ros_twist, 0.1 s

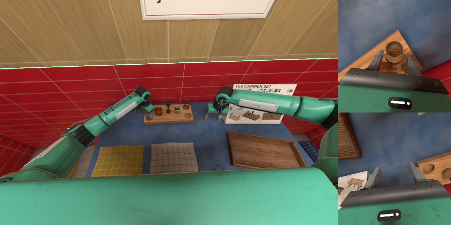R 526 -298 148, 0 0 -100, 13 99 0, 72. L 631 129 78, 1 -1 -100, 70 72 0, 57. Base. Camera 131 -5 752, 60 -3 -80, -4 -100 0

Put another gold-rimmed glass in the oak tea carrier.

right_twist: {linear: {x: 0.000, y: 0.000, z: 0.000}, angular: {x: 0.00, y: 0.00, z: 0.00}}
right_gripper: {position: 0.072}
left_twist: {linear: {x: 0.000, y: 0.000, z: 0.000}, angular: {x: 0.00, y: 0.00, z: 0.00}}
left_gripper: {position: 0.072}
cmd_vel: {linear: {x: 0.000, y: 0.000}, angular: {z: 0.00}}
